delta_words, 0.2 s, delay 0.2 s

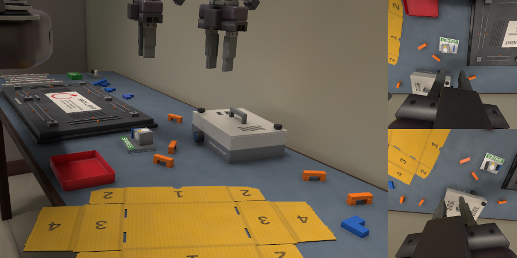R 63 123 838, 0 100 0, -78 0 63, 33. L -111 122 969, 0 100 0, -38 0 92, 33. Base. Camera 360, 2 31 95, 100 -6 0

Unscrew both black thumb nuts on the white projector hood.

R right 2 tipaway 0 L right 2 down 1 tipaway 0 B605469537
